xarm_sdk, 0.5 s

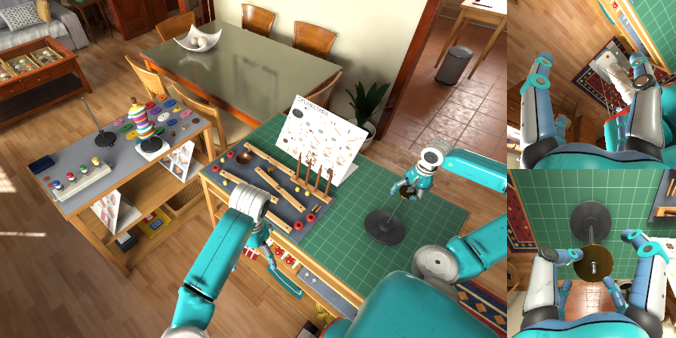R 190 -611 275, 2 -2 -100, 71 -70 3, 43, tips 0 -25 120, 60 0 122, 0 32 117, -56 0 123. L 417 -11 429, 0 0 -100, -1 -100 0, 126, tips 0 73 123, 73 0 123, 0 -73 123, -73 0 123. Base. Camera 177 223 1133, 46 -47 -76, -73 -68 -2
right.set_servo_cartesian([190.0, -611.2, 275.3, 178.4, 0.0, 45.3])
right.set_gripper_position(291)
right.move_thumb(0.0, -24.9, 120.0)
right.move_index(59.5, 0.0, 122.1)
right.move_middle(0.0, 31.7, 116.6)
right.move_ring(-55.7, 0.0, 122.9)
left.set_servo_cartesian([416.9, -11.3, 428.7, 179.8, -0.2, -0.3])
left.set_gripper_position(850)
left.move_thumb(0.0, 72.7, 123.1)
left.move_index(72.8, 0.0, 123.1)
left.move_middle(0.0, -72.8, 123.1)
left.move_ring(-72.8, 0.0, 123.1)
base.move(0.0, 0.0, 0.0)

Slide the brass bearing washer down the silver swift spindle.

right.set_servo_cartesian([189.7, -611.4, 262.4, 179.4, 0.0, 45.4])
right.set_gripper_position(251)
right.move_thumb(0.0, -23.3, 120.0)
right.move_index(62.5, 0.0, 122.2)
right.move_middle(0.0, 27.3, 117.7)
right.move_ring(-61.7, 0.0, 122.7)
left.set_servo_cartesian([418.1, -13.8, 428.4, 179.9, -0.2, -0.3])
